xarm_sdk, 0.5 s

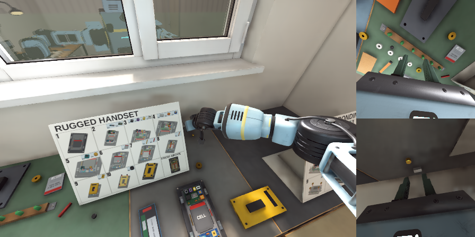R 680 -94 41, 57 20 -80, -32 95 0, 33. L 313 612 125, 0 0 -100, 60 -80 0, 40. Base. Head -3 41. Camera 191 -3 536, 75 -4 -66, -5 -100 0
right.set_servo_cartesian([680.1, -94.1, 40.9, 179.7, 37.3, -161.4])
right.set_gripper_position(253)
left.set_servo_cartesian([313.2, 611.9, 125.2, 179.9, -0.2, 36.8])
left.set_gripper_position(309)
base.move(0.0, 0.0, 0.0)
head.move(-2.9, 41.2)

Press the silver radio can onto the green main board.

right.set_servo_cartesian([688.5, -81.4, 20.9, 179.9, 37.4, -161.4])
right.set_gripper_position(0)
left.set_servo_cartesian([312.8, 611.3, 125.9, 179.9, -0.2, 36.8])
base.move(0.0, -0.1, 0.0)
